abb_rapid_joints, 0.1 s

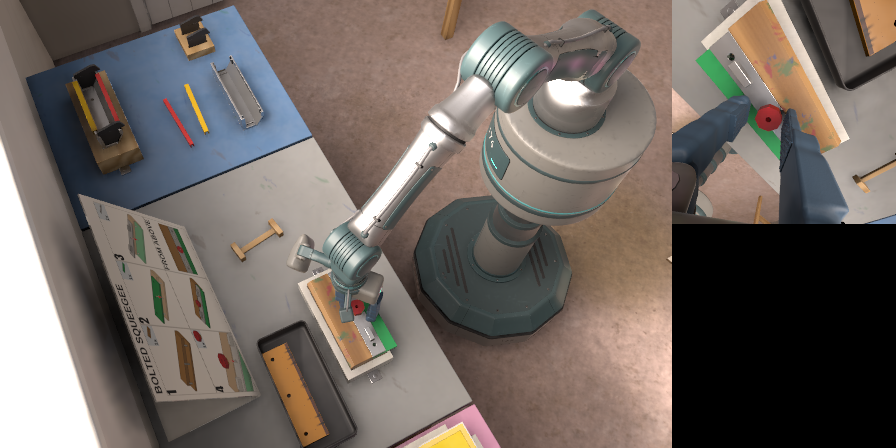R joints -35 53 78 0 49 154, 573 378 915, 0 0 -100, 88 -48 0, 42. Torso joints 244. Base. Camera 665 822 2111, -7 -46 -88, -99 12 1
MoveAbsJ [-34.8,53.1,77.8,0.0,48.8,153.7], vmax, fine, tool0;
g_MoveTo 42.4;
Set_torso [243.7];
Set_base [0.0,0.0,0.0];

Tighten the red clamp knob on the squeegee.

MoveAbsJ [-35.1,53.7,75.8,0.4,50.3,128.0], vmax, fine, tool0;
Set_base [0.0,0.1,0.0];
